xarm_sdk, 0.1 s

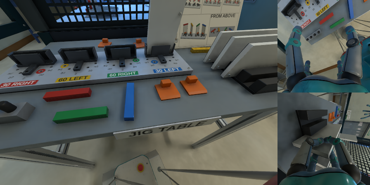R 231 -567 86, 19 89 -42, 75 14 64, 1, tips 0 -8 122, 9 0 123, 0 6 122, -7 0 123. L 346 149 306, 0 0 -100, 0 -100 0, 126, tips 0 73 123, 73 0 123, 0 -73 123, -73 0 123. Base. Head -21 49. Camera 150 -28 202, 62 -24 -75, -36 -93 0
right.set_servo_cartesian([231.0, -566.6, 86.2, 123.1, -39.7, 145.0])
right.set_gripper_position(5)
right.move_thumb(0.0, -7.8, 122.2)
right.move_index(8.7, 0.0, 122.7)
right.move_middle(0.0, 6.4, 122.1)
right.move_ring(-6.8, 0.0, 122.7)
left.set_servo_cartesian([345.6, 149.4, 305.9, 180.0, 0.0, 0.0])
left.set_gripper_position(850)
left.move_thumb(0.0, 72.7, 123.1)
left.move_index(72.8, 0.0, 123.1)
left.move_middle(0.0, -72.8, 123.1)
left.move_ring(-72.8, 0.0, 123.1)
base.move(0.0, 0.0, 0.0)
head.move(-21.0, 48.5)

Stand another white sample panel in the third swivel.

right.set_servo_cartesian([231.6, -566.7, 94.0, 123.0, -39.7, 145.1])
right.set_gripper_position(0)
right.move_thumb(0.0, 20.4, 98.5)
right.move_index(-29.6, 0.0, 83.1)
right.move_middle(0.0, -30.9, 83.5)
right.move_ring(30.9, 0.0, 83.0)
left.set_servo_cartesian([345.8, 149.3, 305.8, 180.0, 0.0, 0.0])
